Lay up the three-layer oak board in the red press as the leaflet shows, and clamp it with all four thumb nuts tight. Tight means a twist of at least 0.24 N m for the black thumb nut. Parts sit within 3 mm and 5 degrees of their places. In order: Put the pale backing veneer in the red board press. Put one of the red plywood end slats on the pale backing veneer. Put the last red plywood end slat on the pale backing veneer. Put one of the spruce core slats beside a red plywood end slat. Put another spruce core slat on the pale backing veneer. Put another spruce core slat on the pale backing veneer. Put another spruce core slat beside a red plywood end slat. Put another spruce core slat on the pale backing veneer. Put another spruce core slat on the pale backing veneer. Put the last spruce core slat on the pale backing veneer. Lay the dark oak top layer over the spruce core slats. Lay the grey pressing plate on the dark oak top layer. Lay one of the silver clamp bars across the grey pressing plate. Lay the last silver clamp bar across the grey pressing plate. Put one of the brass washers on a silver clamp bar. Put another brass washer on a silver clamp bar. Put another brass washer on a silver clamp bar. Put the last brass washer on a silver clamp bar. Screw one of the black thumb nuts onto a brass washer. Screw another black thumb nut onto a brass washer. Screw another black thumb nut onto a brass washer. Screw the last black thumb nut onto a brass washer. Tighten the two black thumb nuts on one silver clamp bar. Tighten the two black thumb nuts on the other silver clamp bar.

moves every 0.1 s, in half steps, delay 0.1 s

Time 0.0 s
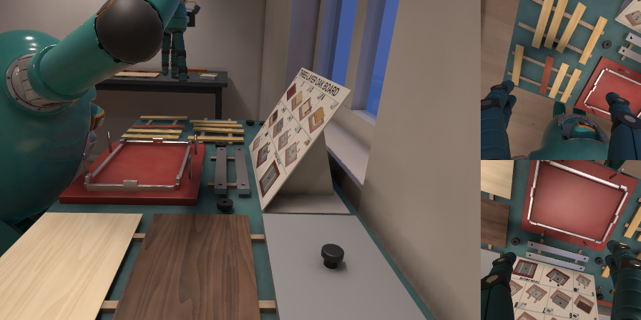C521 R460519444500600500462500593126t500425646i512574647m488574647e457497379 L445509536500600500538500407126t500575645i512426647m488426647e404485588

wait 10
B499498497
B497493489
B494486479
B490479470
B487474462
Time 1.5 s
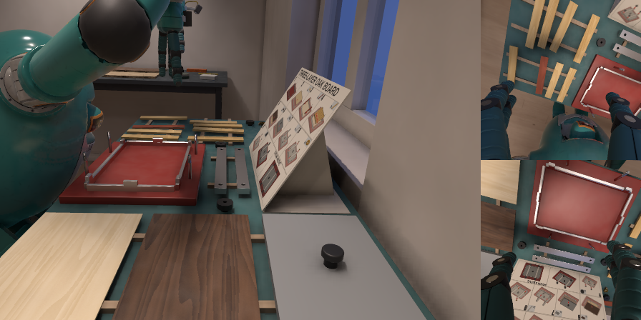C521 R458519433500600500468500595126t500425646i512574647m488574647e451497367 L448510525499600500532500405126t500575645i512426647m488426647e410485579

B485471456
B484469452
B484468451
B484469452
B486471456
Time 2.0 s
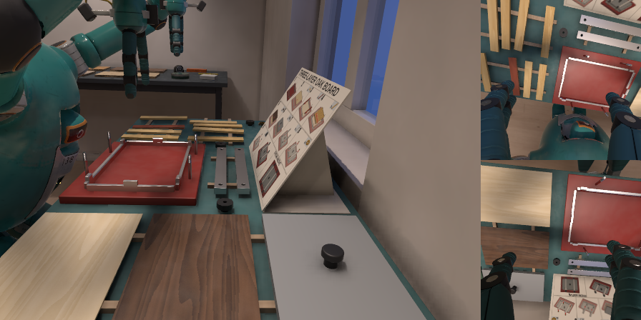C521 R445519392500600500487500599126t500425646i512574647m488574647e428497333 L454510484499600500513500401126t500575645i512426647m488426647e425485548

B488474462
B490480469
B493486478
B496493488
hold
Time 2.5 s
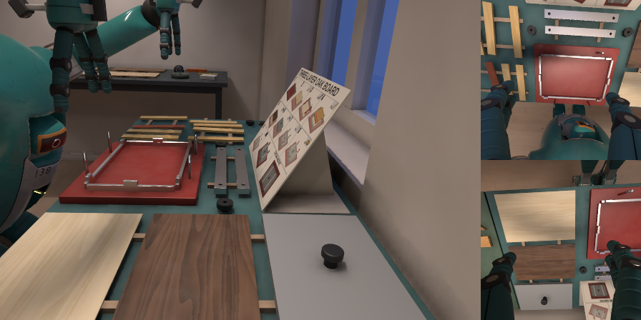C521 R436519375500600500496500600126t500425646i512574647m488574647e411497315 L453509466500600501504501400126t500575645i512426647m488426647e432485529

hold
hold
hold
hold
hold
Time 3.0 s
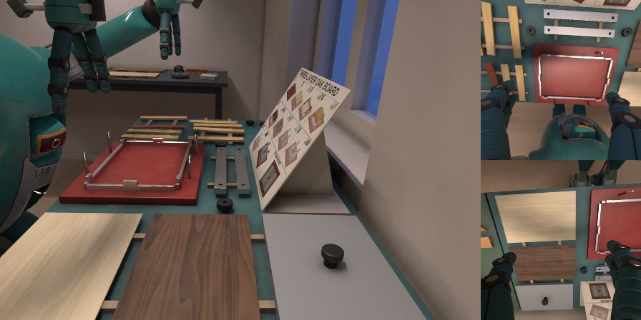C521 R437519375500600500496500600126t500425646i512574647m488574647e412497315 L453509467500600500504500400126t500575645i512426647m488426647e432485529

hold
R499518476500518500500t500504500i500496500m500496500 L493518477500488500500t500496500i500504500m500504500e495488495
R495540448500538500500t500512500i500488500m500488500 L484540452500472500500t500488500i500512500m500512500e489472488
R492558422500554500500 L473556430500460500500t500488500i500512500m500512500e496472472
R493568408500566500500t500510499i500490499m500490499 L469568414500452500500t500490500i500511500m500511500e511486457
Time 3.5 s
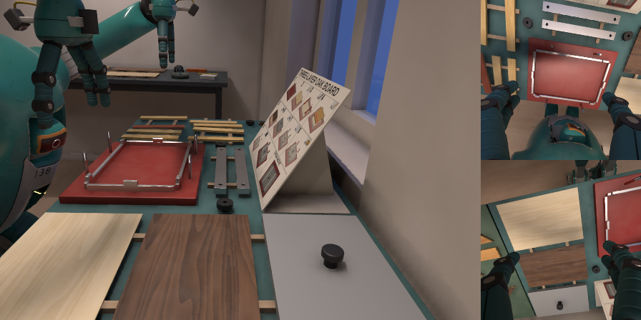C521 R436526366500600500521500598111t500435646i512563647m488563647e399499308 L450517458500600500523500403111t500565646i512437647m488437647e431481526

R491576402500572500500t500507500i500489500m500489500 L469576411500448500500t500493500i500511500m500511500e520496442
R491576402500572498500t500506500i500489500m500489500 L469576411498446500500t500495500i500511500m500511500
R491574402500572498500t500506500i500488500m500488500 L469576411498446500500t500495500i500511500m500511500e528514429
R491574402500572500500t500506500i500490500m500490500 L468576409500446500500t500494500i500510500m500510500
R491576402498572500500t500507500i500495500m500495500 L468578409498446500500t500492500i500504500m500504500
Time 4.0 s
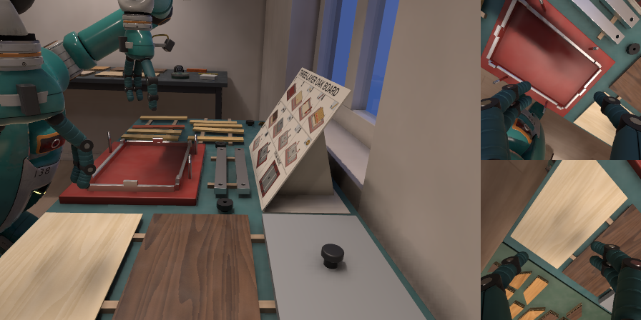C521 R434547339500600501579500561085t500445646i512547647m488547647e368496304 L441538433499600501567501426086t500555646i512452647m488452647e437482507

R489574402498572498500t500508500i500497500m500497500 L469576411498446498500t500491500i500504500m500504500
R490572404498570498500t500501500i500499500m500499500e461492508 L469574411498446498500t500499500i500501500m500501500
R491570408500568498500t500504500i500492499m500492499 L468574409500446500500t500496500i500508500m500508500
R492558424500556498500t500501500i500499500m500499500 L469576411500446500500t500499500i500501500m500501500
R495542446498540500500t500504500i500498500m500498500 L469572414498448500500t500496500
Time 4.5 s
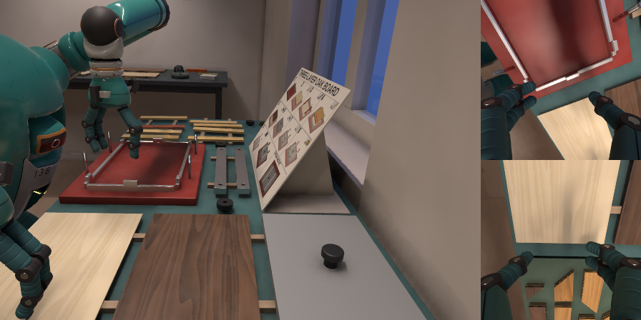C521 R432567314500600501600500501072t500452646i512541646m488541646e359494307 L432560408500600501595501469073t500548646i512458647m488458647e438487480

R498520472498520500500i500503500m500503500 L475558432498458498500t500491499i500506499m500506499
R498506492i500502500m500502500 L483542450498470498500t500498500i500499500m500499500
L492520473498484500500t500495500i500503500m500503500
L496506493t500502500i500496500m500496500
hold
